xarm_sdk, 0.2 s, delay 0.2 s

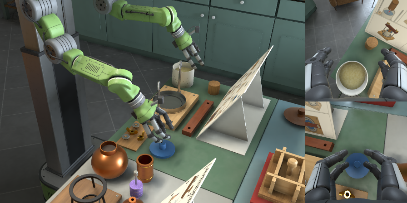R 597 -218 883, 62 17 -77, 26 -97 0, 38, tips 18 -27 146, 18 27 146, -18 27 147, -18 -27 147. L 508 277 940, 51 28 -81, 49 -87 0, 122, tips 18 69 147, 18 -69 147, -18 -69 147, -18 69 147. Base. Camera 1012 -1087 1676, -39 73 -56, 88 48 1
right.set_servo_cartesian([596.5, -217.8, 883.3, -179.7, -39.9, 14.9])
right.set_gripper_position(253)
right.move_thumb(18.4, -26.7, 146.5)
right.move_index(18.4, 26.8, 146.4)
right.move_middle(-18.4, 26.7, 146.6)
right.move_ring(-18.4, -26.8, 146.7)
left.set_servo_cartesian([508.2, 277.4, 939.7, 179.8, -35.7, 29.1])
left.set_gripper_position(823)
left.move_thumb(18.4, 69.0, 146.6)
left.move_index(18.4, -69.2, 146.6)
left.move_middle(-18.4, -69.2, 146.6)
left.move_ring(-18.4, 69.2, 146.6)
base.move(0.0, 0.0, 0.0)

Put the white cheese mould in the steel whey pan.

right.set_servo_cartesian([597.6, -220.7, 879.5, -179.9, -40.0, 14.9])
right.set_gripper_position(256)
right.move_thumb(18.4, -27.5, 146.5)
right.move_index(18.4, 26.6, 146.9)
right.move_middle(-18.4, 26.9, 146.9)
right.move_ring(-18.4, -27.2, 147.0)
left.set_servo_cartesian([452.2, 257.3, 932.8, 179.8, -34.2, 30.2])
left.set_gripper_position(822)
left.move_thumb(18.4, 69.1, 147.1)
left.move_index(18.4, -69.1, 147.0)
left.move_middle(-18.4, -69.1, 147.0)
left.move_ring(-18.4, 69.1, 147.0)
